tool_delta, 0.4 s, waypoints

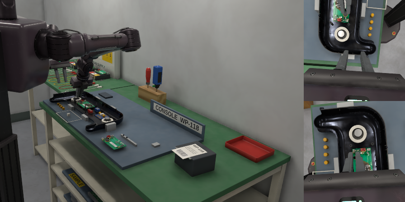R -378 584 1664, -26 91 34, 79 0 61, 6. L -490 534 1751, 21 94 -28, -80 0 -60, 30. Base. Camera 664, 1 34 94, 100 -4 0

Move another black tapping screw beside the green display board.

R377498432500500500494 L502500500500500500500
